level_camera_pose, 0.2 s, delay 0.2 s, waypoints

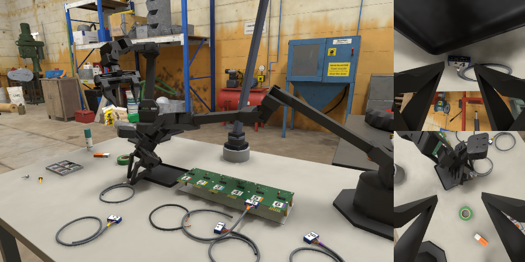R -243 125 821, 31 86 -39, -83 5 -55, 66. L -213 339 689, -55 80 -24, 42 2 -91, 44. Camera 357, -1 27 96, 100 3 0
R439531455531586461417505445066 L447585422445580476542502409044

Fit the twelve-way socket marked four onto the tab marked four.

R439531455531587461417505445066 L448585422446581477542502409042
